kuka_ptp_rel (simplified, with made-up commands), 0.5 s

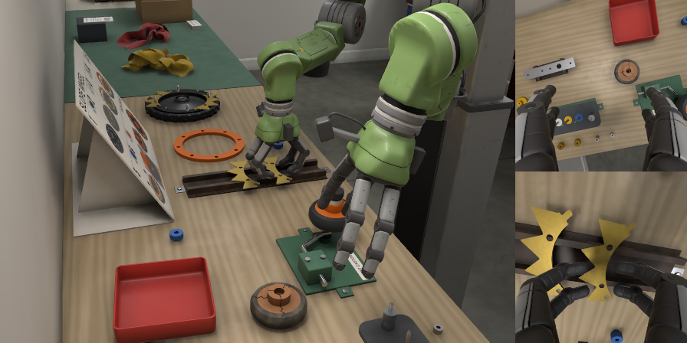R joints -43 -19 34 76 143 113 -6, 325 29 839, 0 0 -100, -98 -20 0, 33, tips 18 -24 131, 18 25 131, -18 25 131, -18 -25 131. L joints 54 11 14 100 136 148 148, 399 528 1030, 32 -1 -95, -26 -96 -8, 126, tips 18 74 147, 18 -74 147, -18 -74 147, -18 74 147. Torso joints 841. Base. Camera 677 1061 1438, -25 -84 -48, -96 28 1

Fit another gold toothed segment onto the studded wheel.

R: PTP_REL {A1 -0.04, A2 0.12, A3 -0.33, A4 -0.18, A5 0.29, A6 -0.56, A7 0.33}
R: GRIP(26.2)
R: SET_thumb({thumb_x 0.0, thumb_y 3.8, thumb_z -1.0})
R: SET_index({index_x 0.0, index_y -5.7, index_z 0.3})
R: SET_middle({middle_x 0.0, middle_y -4.6, middle_z -0.1})
R: SET_ring({ring_x 0.0, ring_y 5.7, ring_z 0.1})
